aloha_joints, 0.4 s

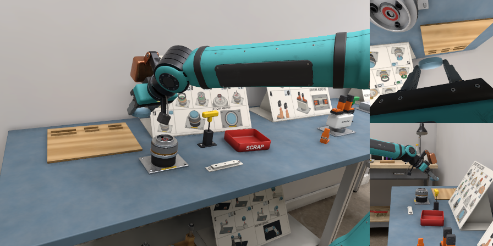R joints -27 -20 122 -31 36 42, 568 187 997, 75 5 -66, -7 100 0, 57. Camera -116 491 1258, 77 -52 -37, -53 -84 8
[-0.478, -0.355, 2.131, -0.534, 0.633, 0.726, 0.52]

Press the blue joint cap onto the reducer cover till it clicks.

[-0.497, -0.511, 2.249, -0.509, 0.679, 0.702, 0.43]
